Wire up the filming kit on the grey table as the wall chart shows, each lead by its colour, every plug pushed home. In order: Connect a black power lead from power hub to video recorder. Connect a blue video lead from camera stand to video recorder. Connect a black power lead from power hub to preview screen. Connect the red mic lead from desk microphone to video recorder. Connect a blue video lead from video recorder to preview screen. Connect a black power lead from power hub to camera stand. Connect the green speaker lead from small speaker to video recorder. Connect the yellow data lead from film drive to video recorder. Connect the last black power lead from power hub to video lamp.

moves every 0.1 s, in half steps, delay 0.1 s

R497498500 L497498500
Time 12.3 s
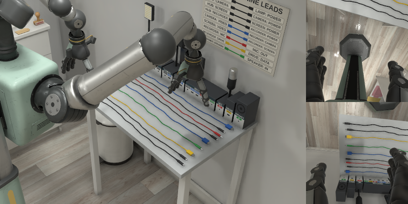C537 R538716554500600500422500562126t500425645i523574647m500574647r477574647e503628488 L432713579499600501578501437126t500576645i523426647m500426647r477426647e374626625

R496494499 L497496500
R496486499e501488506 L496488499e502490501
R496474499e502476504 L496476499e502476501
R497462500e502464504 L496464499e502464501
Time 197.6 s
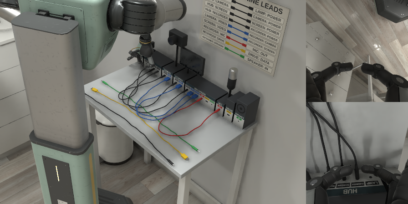C537 R494769688499600504433497575015t500483629i523602630m500515630r477602629e526663628 L363767641482598511495510401015t500517629i523397629m500485631r477399631e313656647

R490452436503516498500 L507498502
R504458408505534494500e570488463 L504498499
R518470390507546492500e571494455
R527484385507548492500e563496454
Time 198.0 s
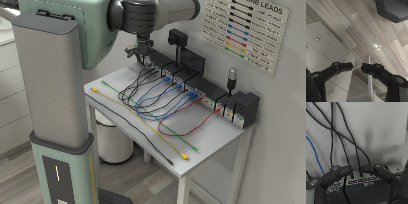C537 R494760670504600507452496587015t500483629i523602630m500515630r477602629e541660619 L364766642482598511495510401015t500517629i523397629m500485631r477399631e314657648

R533498383506550491500e552494459
R539506387506550491500e542488466
R541514393506548491500e536488471
R540520399505544494500e526504468
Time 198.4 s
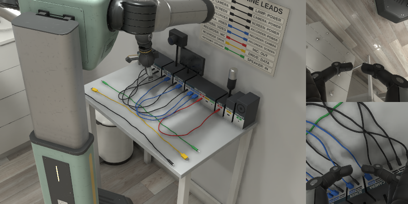C537 R502762646514599510486492599015t500483629i523602630m500515630r477602629e551658611 L364766642482598511495510401015t500517629i523397629m500485631r477399631e314657648

R534524418505538494500
R526526441504528495500
R515518467502518496500
R507508485
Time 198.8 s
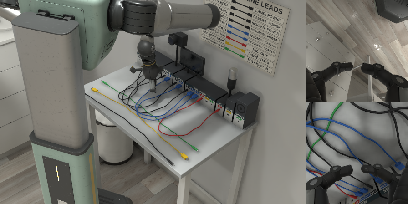C537 R508767632520598509508489599015t500483629i523602630m500515630r477602629e554662605 L364766642481598511495510401015t500517629i523397629m500485631r477399631e314657648

hold
hold
hold
B500500497
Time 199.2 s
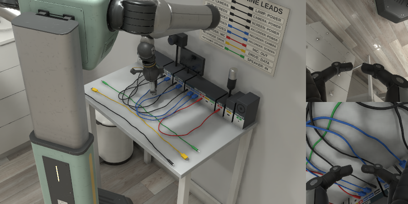C537 R508767632520598509509489599015t500483629i523602630m500515630r477602629e554662605 L364767642482598511495510401015t500517629i523397629m500485631r477399631e314657648

B500499489
B501498478
B501497467
L504498499501498502500 B501497456
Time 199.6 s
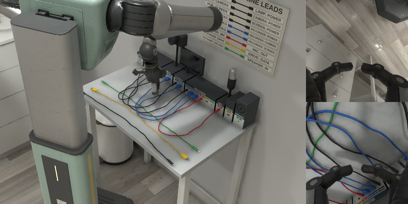C537 R511767628521598508513489599015t500483629i523602630m500515630r477602629e556662601 L368767645482598512491510401015t500517629i523397629m500485631r477399631e318657651

B501496446
B502495438
B502495431
B502495427
